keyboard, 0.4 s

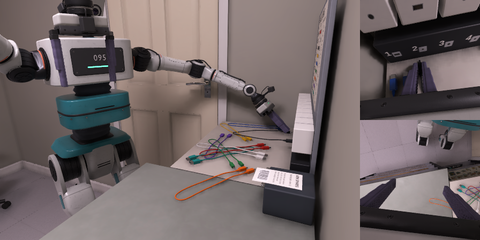R -257 60 665, 0 100 0, 74 0 68, 128. L 503 375 1081, 61 71 -36, -51 0 -86, 11. Base. Camera 1193, -1 27 96, 100 4 0

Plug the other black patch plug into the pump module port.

L> a14 r29 s1 x11
